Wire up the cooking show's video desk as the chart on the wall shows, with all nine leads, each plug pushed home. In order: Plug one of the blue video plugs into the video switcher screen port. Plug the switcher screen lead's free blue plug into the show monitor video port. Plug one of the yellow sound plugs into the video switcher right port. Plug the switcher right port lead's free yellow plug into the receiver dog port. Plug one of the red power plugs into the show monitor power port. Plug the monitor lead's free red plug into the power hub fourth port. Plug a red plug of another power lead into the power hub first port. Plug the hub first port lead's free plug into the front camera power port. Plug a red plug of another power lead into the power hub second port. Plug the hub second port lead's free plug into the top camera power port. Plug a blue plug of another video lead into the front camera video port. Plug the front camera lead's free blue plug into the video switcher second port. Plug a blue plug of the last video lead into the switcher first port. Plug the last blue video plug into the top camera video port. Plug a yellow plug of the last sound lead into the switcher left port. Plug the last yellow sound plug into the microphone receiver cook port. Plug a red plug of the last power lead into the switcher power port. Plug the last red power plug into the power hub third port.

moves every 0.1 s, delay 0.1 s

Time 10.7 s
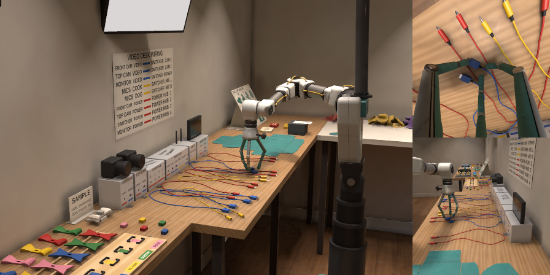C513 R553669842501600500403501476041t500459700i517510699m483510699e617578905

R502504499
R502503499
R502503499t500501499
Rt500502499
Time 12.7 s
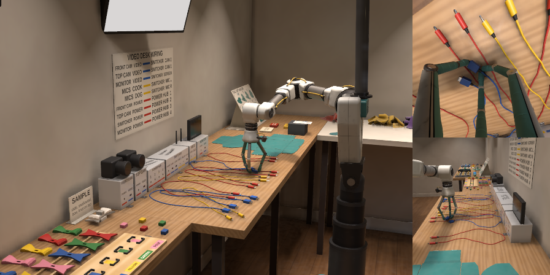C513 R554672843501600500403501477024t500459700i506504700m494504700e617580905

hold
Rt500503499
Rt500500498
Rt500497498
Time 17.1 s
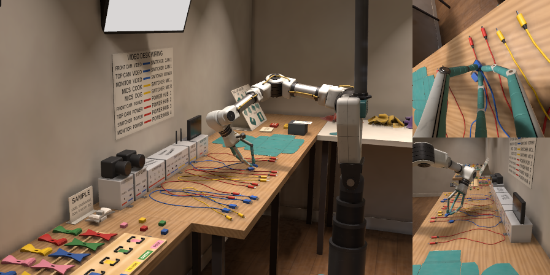C513 R553662844555580522426559469007t500485701i505503700m493503701e586573873

R470470508495442507500e506465495
R466480510497440503500e505479498
R462487512500439501500e504489501
R460491513503439499500e505493504
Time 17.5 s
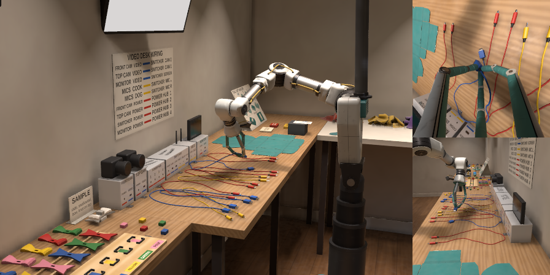C513 R541653848526586544457551426007t500485701i505503700m493503701e588559872

R459495514507439499500e507499510
R458499515511439500500e509503515
R456503517514440502500
R456506518516441506500
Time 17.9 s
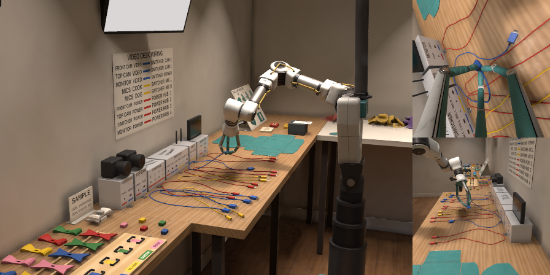C513 R525652854491582557512558419007t500485701i505503700m493503701e590558874

R455510520518442510500
R455515521519444515500i500500499m503501498
R456522520519448519500m503502498e528537543
R458530519518454522500i500500498m503502498e534563549
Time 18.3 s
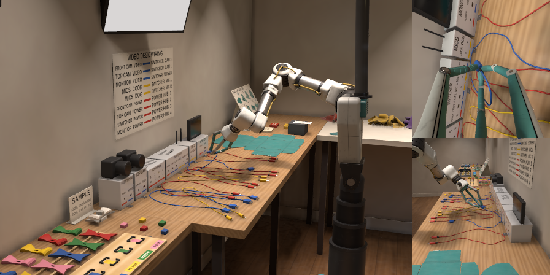C513 R506654861447567552547575452007t500486700i506505700m494505700e596561883

R465533516514464521500i499497498m503498498e532577543
R475532513510476517500i497495498m503495498e529574533
R485524509506487511500i496492499m503491498e520556519
Re511533509
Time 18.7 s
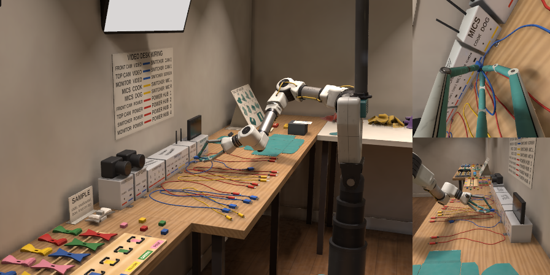C513 R493663865418546534542589482007t500487700i507505699m494506699e605581896

hold
R499501500501499502500i498499499m501498500
Ri497499499m501497500
Rm502496500
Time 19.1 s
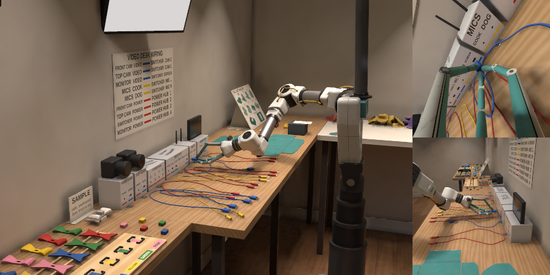C513 R492665866415542532540591485007t500486700i506504700m494505700e607589898

Ri497496499m503494500
R500498499i497495498m504493498
R497497500499499498500i496493498m505492497
R494496502498498497500e505499504
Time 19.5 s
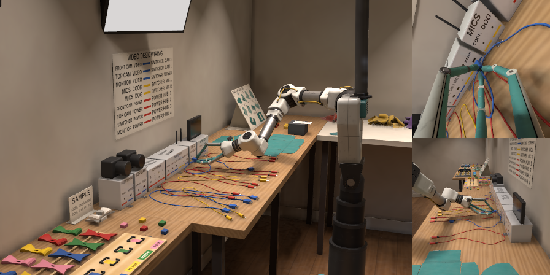C513 R491665866415542532539591485007t500486700i506504700m494504701e607589898

R493495503498498496500e507500505
R494495503498498496500e507504505
R495496502e507506505
R497497501499499498500e506507504
